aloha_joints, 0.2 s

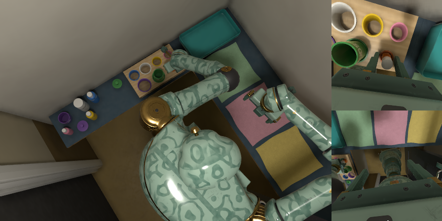R joints 119 12 -100 106 -95 95 -119, 348 5 412, 0 0 -100, 0 -100 0, 110. L joints 82 -18 132 107 114 48 139, 315 427 58, 4 21 -98, 98 -18 0, 42. Torso joints 447. Base. Camera -31 123 1472, 11 11 -99, 73 -68 1
[1.429, -0.315, 2.305, 1.869, 1.985, 0.833, 2.422, 0.38, 2.083, 0.215, -1.749, 1.857, -1.651, 1.657, -2.079, 1.00, 0.447, 0.000, 0.000, 0.000]

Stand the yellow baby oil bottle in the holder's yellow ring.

[1.458, -0.323, 2.300, 1.903, 1.965, 0.847, 2.415, 0.38, 2.083, 0.215, -1.749, 1.858, -1.651, 1.657, -2.079, 1.00, 0.447, 0.000, 0.000, 0.000]
